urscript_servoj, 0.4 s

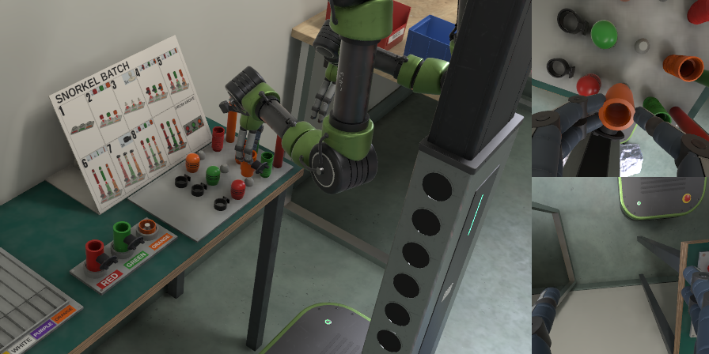R joints -7 -19 112 -40 -97 -87, 334 -260 887, 0 0 -100, 0 100 0, 126, tips 0 -75 146, 12 74 147, -12 74 147. L joints -20 -13 105 34 -69 120, 376 50 870, 0 0 -100, 28 -96 0, 27, tips 0 21 145, 12 -23 147, -12 -24 147. Torso joints 755. Base. Camera -468 1309 1984, 42 -67 -62, -80 -60 10
servoj([-0.1200, -0.3369, 1.9595, -0.6934, -1.6890, -1.5126]) # right
rq_move(0) # right
set_thumb([0.000, -0.075, 0.146]) # right
set_index([0.012, 0.074, 0.147]) # right
set_middle([-0.012, 0.074, 0.147]) # right
servoj([-0.3559, -0.2314, 1.8257, 0.5912, -1.1967, 2.0986]) # left
rq_move(200) # left
set_thumb([0.000, 0.021, 0.145]) # left
set_index([0.012, -0.023, 0.147]) # left
set_middle([-0.012, -0.024, 0.147]) # left
set_torso([0.755])
set_base([0.000, 0.000, 0.0000])

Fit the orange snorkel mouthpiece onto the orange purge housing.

servoj([-0.0358, -0.2321, 1.9047, 0.6401, -1.4489, 1.8886]) # left
rq_move(231) # left
set_thumb([0.000, -0.012, 0.127]) # left
set_index([0.012, 0.007, 0.134]) # left
set_middle([-0.012, 0.004, 0.135]) # left
set_base([0.000, 0.000, -0.0001])
